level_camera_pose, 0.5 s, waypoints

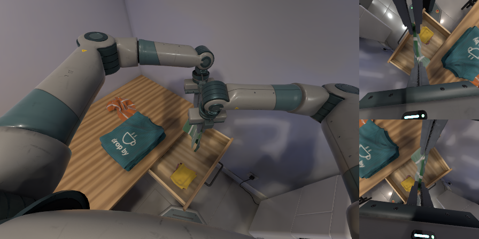R 94 529 350, -1 98 21, 100 -1 9, 10. L 85 531 467, 0 99 -13, -99 -1 -10, 3. Base. Head 10 52. Camera 1649, 0 79 61, 100 0 0
R524632337499598521600499509010 L521633367500599487401499490003 B500500500 E500500

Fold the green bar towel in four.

R535632347493598520593499536005 L525633375504599488407499464000
